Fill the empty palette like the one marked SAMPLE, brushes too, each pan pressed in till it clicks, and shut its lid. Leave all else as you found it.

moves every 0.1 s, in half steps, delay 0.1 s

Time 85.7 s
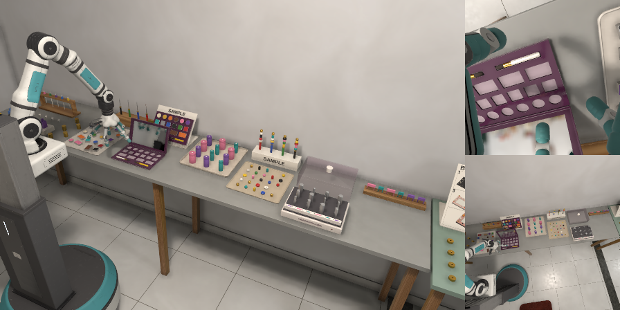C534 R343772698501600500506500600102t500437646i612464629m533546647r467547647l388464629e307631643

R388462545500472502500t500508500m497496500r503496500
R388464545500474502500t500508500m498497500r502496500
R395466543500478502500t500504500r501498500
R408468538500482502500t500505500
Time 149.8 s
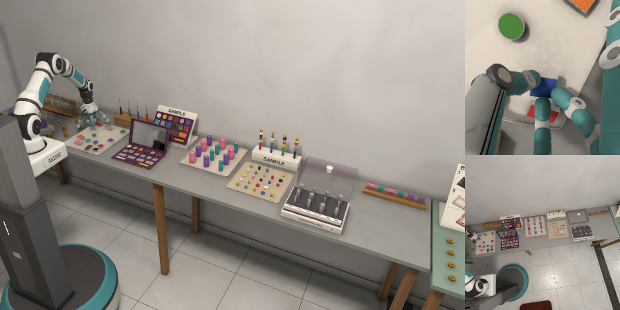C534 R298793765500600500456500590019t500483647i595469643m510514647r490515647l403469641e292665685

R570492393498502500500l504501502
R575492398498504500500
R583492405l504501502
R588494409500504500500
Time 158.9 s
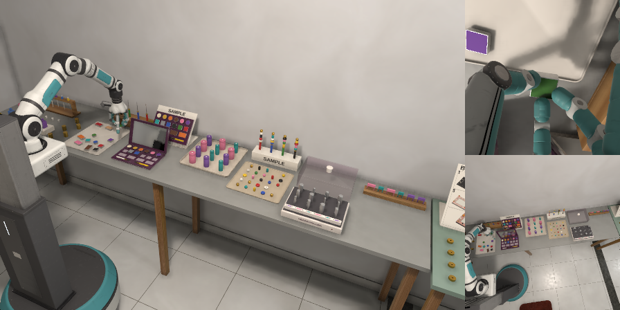C534 R343785757500600500591500541020t500483645i598468641m511514646r489514645l404469643e313663679

R533444393
R545474385498502500500
R560502386
R567522392498502500500
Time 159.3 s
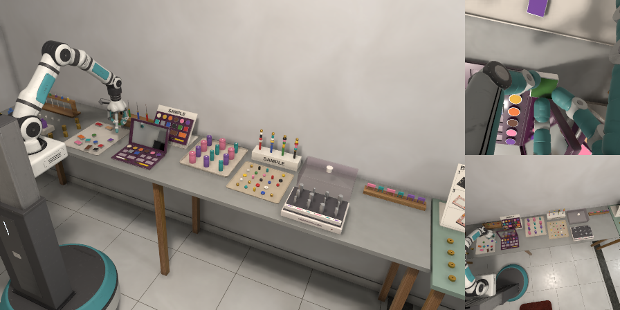C534 R350772735500600501592499540020t500483645i597469642m511514646r489514645l406469644e313646663

R576538400498504500500
R583546411
R591548421500502500500
R598546430
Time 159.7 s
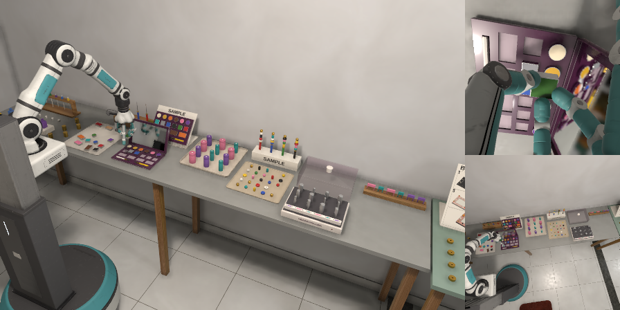C534 R369781711500600500592500538020t500483645i597469642m511514646r489514645l406469644e326646655

R598542438
R592540450500502498500
R577536464
R558532475
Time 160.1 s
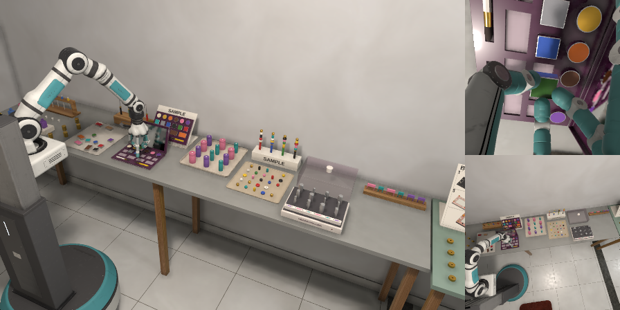C534 R389791699500600500593500537020t500483645i597469642m511514646r489514645l406469644e338654653

R535524485
R516516492
R505506497
hold
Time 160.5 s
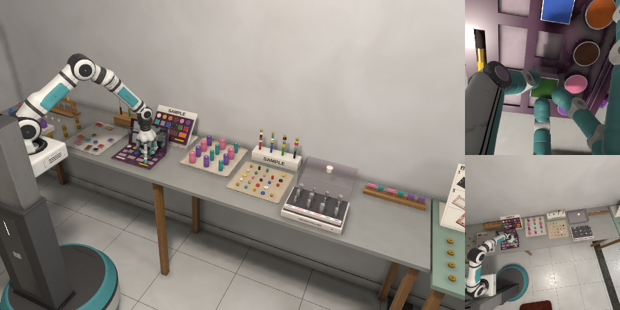C534 R396796696500600500593500537020t500483645i597469642m511514646r489514645l406469644e342658653

hold
R498498499
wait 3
R498498500
hold
R498498499
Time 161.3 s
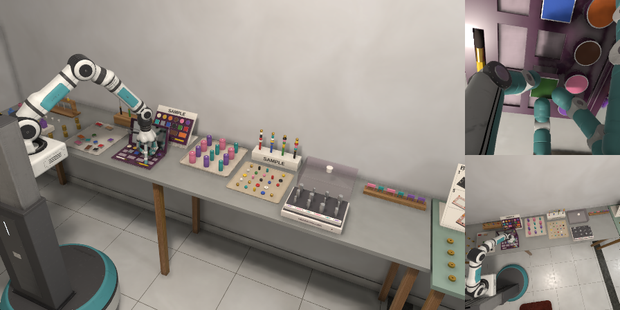C534 R396796696500600500593500537020t500483645i597469642m511514646r489514645l406469644e342658653

hold
hold
R498506499
R498512499500498500500
R500514498
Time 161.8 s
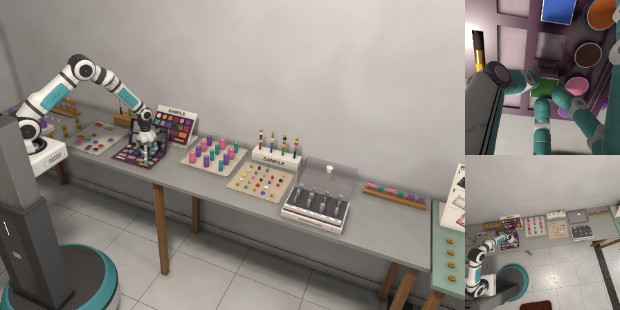C534 R396797696500600500593500537020t500483645i597469642m511514646r489514645l406469644e342658653

R500512498
R500512498
R498514499
R498518499
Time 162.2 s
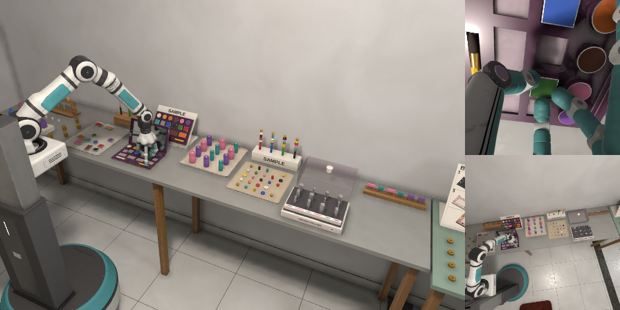C534 R396799696500600500592500538020t500483645i597469642m511514645r489514645l406469644e343660654

R498524499
hold
hold
R498510499i499500500r504496498l495499497
